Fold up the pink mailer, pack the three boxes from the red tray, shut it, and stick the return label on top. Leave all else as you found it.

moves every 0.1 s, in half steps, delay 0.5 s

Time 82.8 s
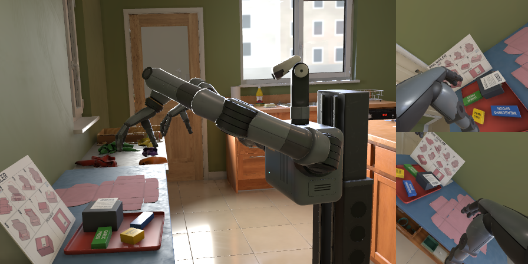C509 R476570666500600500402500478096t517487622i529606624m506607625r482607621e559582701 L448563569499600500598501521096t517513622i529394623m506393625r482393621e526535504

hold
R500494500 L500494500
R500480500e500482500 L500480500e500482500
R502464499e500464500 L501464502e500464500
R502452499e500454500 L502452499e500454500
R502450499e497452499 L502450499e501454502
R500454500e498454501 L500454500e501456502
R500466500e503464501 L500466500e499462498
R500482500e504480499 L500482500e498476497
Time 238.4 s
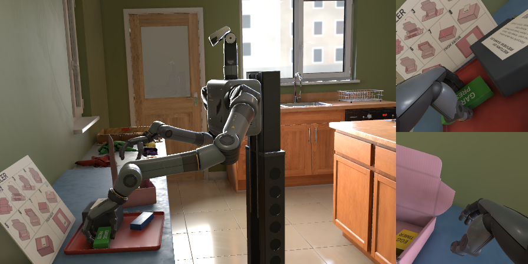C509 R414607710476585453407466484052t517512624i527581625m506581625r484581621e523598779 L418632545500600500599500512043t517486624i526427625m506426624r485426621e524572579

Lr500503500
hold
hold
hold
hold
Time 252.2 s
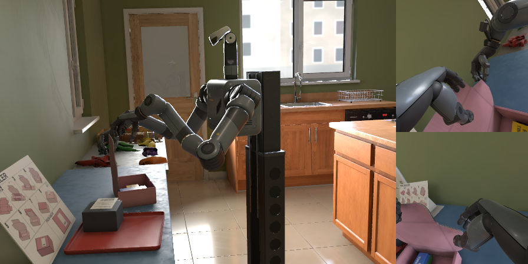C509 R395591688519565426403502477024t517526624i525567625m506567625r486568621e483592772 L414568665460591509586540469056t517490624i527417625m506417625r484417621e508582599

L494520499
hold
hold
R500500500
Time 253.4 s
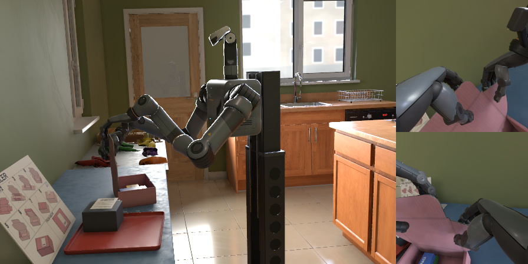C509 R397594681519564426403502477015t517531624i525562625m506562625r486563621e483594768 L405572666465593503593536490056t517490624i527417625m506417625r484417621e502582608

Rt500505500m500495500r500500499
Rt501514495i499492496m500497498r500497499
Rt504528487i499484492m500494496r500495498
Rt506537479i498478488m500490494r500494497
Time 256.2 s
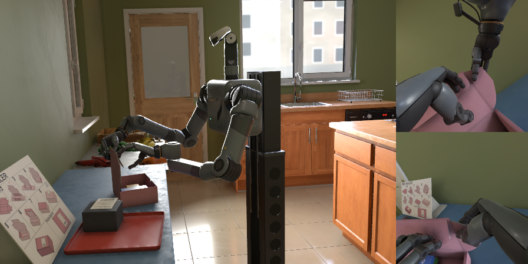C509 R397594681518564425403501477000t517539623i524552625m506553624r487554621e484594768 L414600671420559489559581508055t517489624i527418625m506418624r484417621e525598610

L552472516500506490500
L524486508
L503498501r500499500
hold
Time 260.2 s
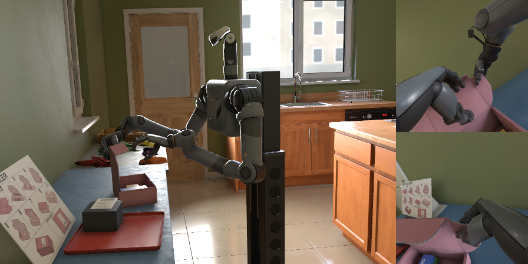C509 R396594681518564425403500477000t517539623i524552625m506553624r487553621e484594768 L434594668429571502570570511051t517487624i527420625m506420624r484420621e556605621

Rt500489500i501513500m500510500r499509500 L500506391531496481500t501494499i500505499m500502500
Rt500485500i502516500m500515500r499511500 L496496391530494480500t500498500i500501500r500501500
Rt500489500r499510500 L491490395529492478500t500496500i500503500e492434411
Rr499508500 L485482404527490476500t501490498i500505499m500503499
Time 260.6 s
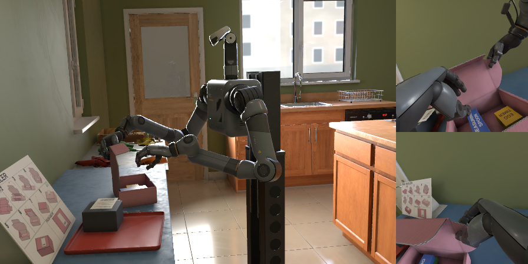C509 R397594681518564425403500477002t516536623i524554625m506555624r487556621e484594768 L439601647438576520578556527030t517477624i526431625m506430624r485430621e567599608

L479478413527490476500t500501500i500498500m500500501
L471472425529490478500m500499500
L462468441530490480500
L449462460531490481500i500499500
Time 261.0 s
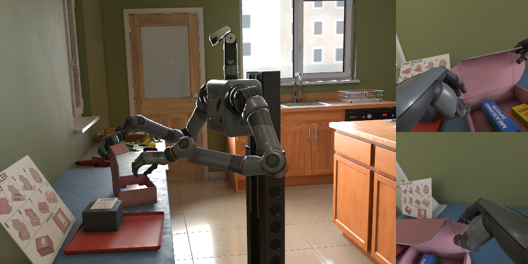C509 R397594681518564425403500477030t516523624i526570625m506570624r486567621e484594768 L439601625449578536584537540025t517474623i525434625m506432624r486432621e569587590

L444462475529490482500
L463474489518494490500
L487490499
L501498502
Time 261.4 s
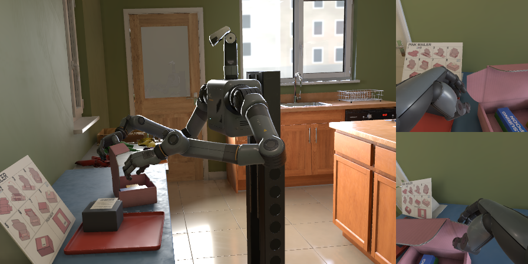C509 R397594681518564425403500477034t516521623i526572625m506572624r485572621e484594768 L433595609458576550585513551025t517474623i525432625m506432624r486432621e562574577

L503500501500500500500
hold
hold
R498512511508508497500t501504500i500496500m500498500r500497500 L491508516
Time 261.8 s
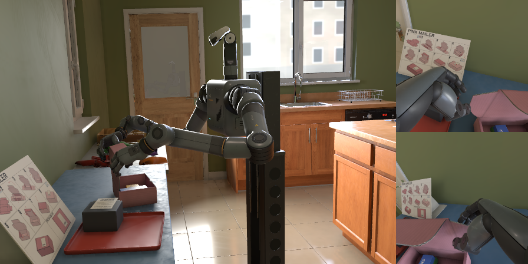C509 R396594681518564425403500477034t516521623i526572625m506572624r485572621e484594768 L425589606462571559583498555026t517475623i525432624m506432624r486432621e552571574

R497520521512516497500t501505499i500497499m500499500r500496500 L484518530
R495520525513518498500t501514497i499492498m500497499 L482522537
R494512523512516499500t500501500i500499500m500500501 L480522535
R496504515507510500500t500507499i500495500m500498500 L480522535500502500500
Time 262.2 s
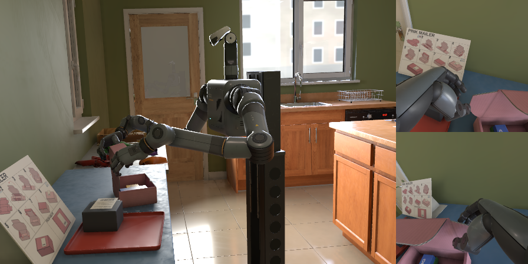C509 R396594681518564425403500477034t516521623i526572625m506572624r485572621e484594768 L425589606462571559583498556026t517475623i525432624m506432624r486432621e552571574

Rt500495502i500502501m500499501 L482520534
Rt500496501 L489512520
L497504507
hold
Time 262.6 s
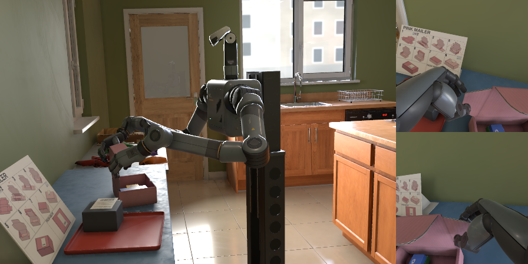C509 R395598686510570430401504489020t517530622i525566624m506569624r486568621e486595769 L421594613462571559583498555026t517475623i525432624m506432624r486432621e547576577

Ri500501500
hold
hold
hold
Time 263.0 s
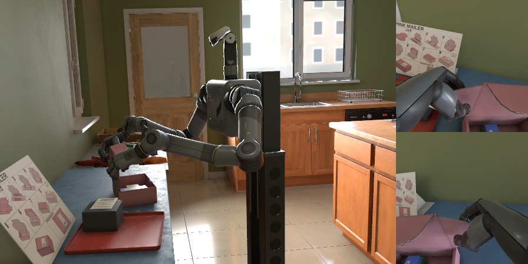C509 R395598686509571430400504491025t517526623i525567625m506569625r486568621e486595769 L418596618463571560584498555026t517475623i525432624m506432624r486432621e544579579

L501498497
hold
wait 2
R499494498t500505500i500495500m500494500r500495500 Lt500495500i500504500m500504500r500505500
R499488498499504503500 L501500502500496500500
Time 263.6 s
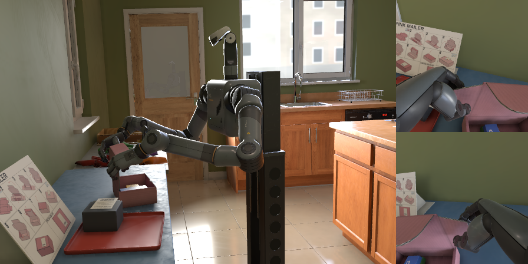C509 R395598686509571430401504491026t517525623i525568625m506568625r486568621e486595769 L419596618463571560584498555026t517475623i525432624m506432624r486432621e544579579

R504492499499516503500i499495500m500494499r500495500 L508502504500484500500i500504500m500504500r500505500
R514498500499530503500t500504500i499495500m500494499r500495500 L513502508498470501500t500497500i500504500m500504500r500505500e510536529
R519500499499536503500i499495500m500494500r500495500 L514498510498464501500t500497500i500504500m500504500r500500501e508542540
R517500500501538504500t500504500i499494500r500495500 L515498511499462503500t500497500i500505500m500504500r500499500e504544545
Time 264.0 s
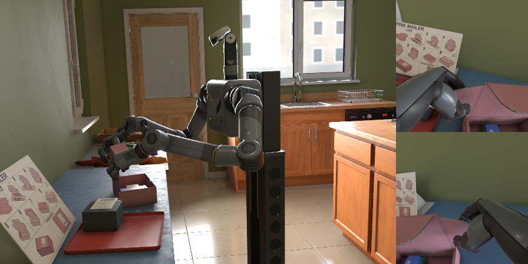C509 R395598686509571430401504491024t517526623i525567625m506567625r486567621e486595769 L419596617463571560584498555025t517474623i525433625m506432624r486433621e544579579

R517500500501538504500t500504500i499494500m500495500r500500499 L513500513499460503500t500497500i500505500m500504500
R521502498499538503500t500499500i499494500m500495500r500500499 L513502513498460504500t500497500i500505500m500504500
R524502496498538501500t500502499i500498499m500499499r500499499 L516502516498462504500t500501500i500505500m500505500
R525502495499538503500t501507498i500497498m500498498r500499500 L518502519499464503500t500502500i500505500m500505500
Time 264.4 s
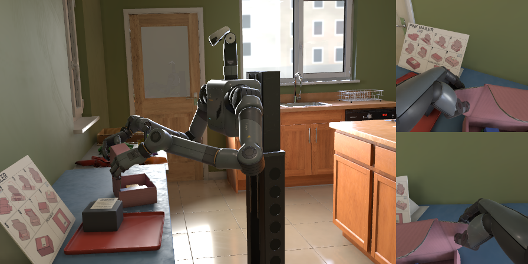C509 R396597686495571430400502509011t517532623i525560625m506559624r486561621e492599765 L420596618452571551572499569014t517469623i525438625m506438624r486437621e546585585

R529504492498532504500t501512496i500496497m500496497e533510480 L519504524499470503500t501498500i500501500m500500499
R535506491497522507500t502513496i500495498m500494497r500497499e525502505 L521506527499478506500t502491498i500502498m500499499
R538508488496512508500t502511497i500497499m500493497e532502512 L523508533498486508500t502486496i500504498m500500499r500503499
R540512485496506508500t502509498e541504506 L523510537497492509500t502487496i500505498m500504499r500504499
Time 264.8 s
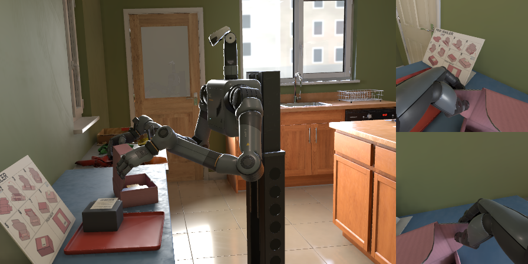C509 R400597687474571434407500537006t517532624i524553625m506557626r486561621e501604756 L423596620438570534549501587007t516467624i524444625m506443625r486434622e546594595

R541516482495502511500i500496498m500492497e545504506 L521514539497496509500t502492498m500506498r500505498
R539518479495500513500t501506498i500495498m500494497e547502509 L519518538498500511500i500506497m500507497
R535524481493500514500i499491496m500496498 L515526540497502514500t502496499
R533530480494498516500t500505498i499492497m500499499 L513534540495502518500i499508497r500502500e528502505
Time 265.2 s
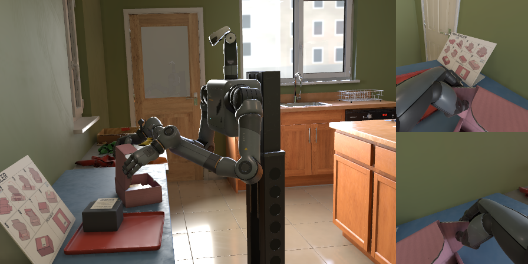C509 R406597686459568439415496553001t517537622i524552623m506558625r486561621e508605755 L427597624430568522533504594002t516463622i524448623m506441625r486433622e547599603

R530534484492496517500t499505498 L516538535495502518500e529500504
R531536489494496519500t498506498 L519540528495502518500e531498503
R527538494494496519500 L519546521495502518500t502495498i500505498m500506498
R522538497494494519500 L516552513495504518500
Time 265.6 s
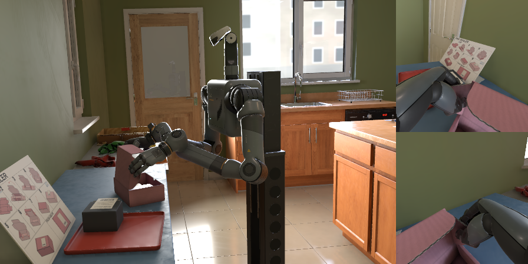C509 R414600684451561438417490556000t519538622i524556624m506552622r486558620e518606757 L432599630423561518530510595000t516460622i524446624m506441625r486435621e552600606

R518542502494490519500e543488514 L519560506496506515500
R517546508497490517500t497504499e534488518 L521562503496508512500r500504499
R512534504500492510500e516492516 L514544503497506507500
R504520499e504498509
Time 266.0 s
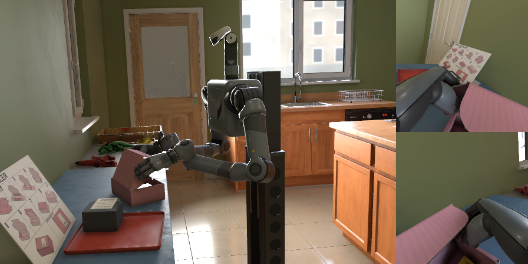C509 R419605684442551436420481557003t519538622i525563626m506552622r486558620e529604760 L436603635414549515528521594000t516459621i524447624m506439625r486433622e559599605

Rt499504499i499484495
R498502497500498500500t501503499i500497499m500500501r500501500
Rt502504499i500498500
Rt502506498i500497499m500499500 L505530504
